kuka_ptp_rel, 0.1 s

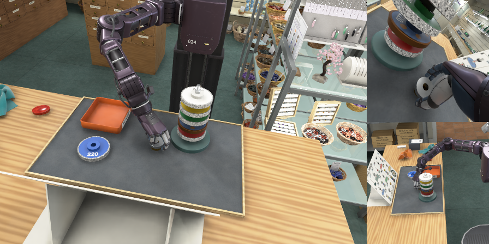R joints 90 32 -106 71 115 -42 -33, 599 -77 36, 0 0 -100, 49 87 0, 54, tips 12 6 104, 21 72 105, 5 73 105, -8 35 49, -18 34 46. Torso joints 656. Base. Camera 1192 36 661, -75 -4 -66, -14 99 10

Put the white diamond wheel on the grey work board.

PTP_REL {A1 0.34, A2 0.12, A3 0.12, A4 0.13, A5 0.03, A6 -0.35, A7 0.14}
GRIP(56.9)
SET_thumb({thumb_x -0.1, thumb_y -2.2, thumb_z 0.0})
SET_index({index_x 0.0, index_y 2.6, index_z 0.0})
SET_middle({middle_x 0.0, middle_y 1.6, middle_z 0.0})
SET_little({little_x 0.8, little_y -0.9, little_z 2.0})
